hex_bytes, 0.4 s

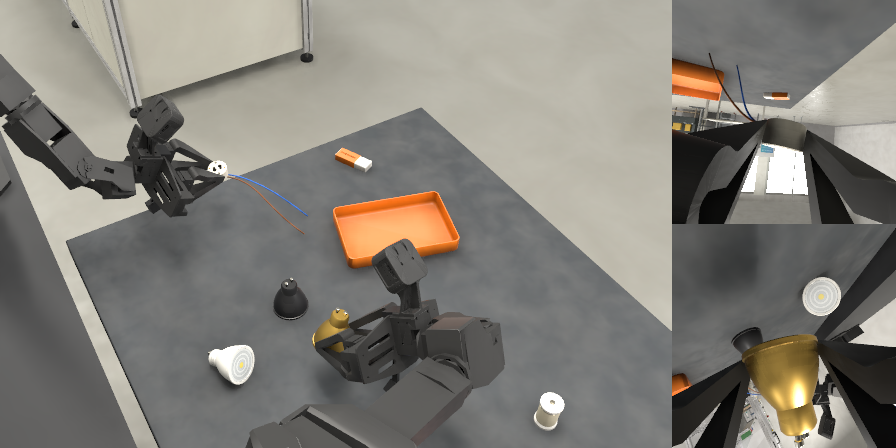R 0 722 516, -73 52 44, -64 -32 -69, 49. L -179 707 799, 72 46 52, -53 -13 84, 27. Camera 808, 0 72 70, 100 0 0

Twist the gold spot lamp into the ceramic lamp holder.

6BF9397A274B7FBB5369B6B97326CC8F36D3A86BD8
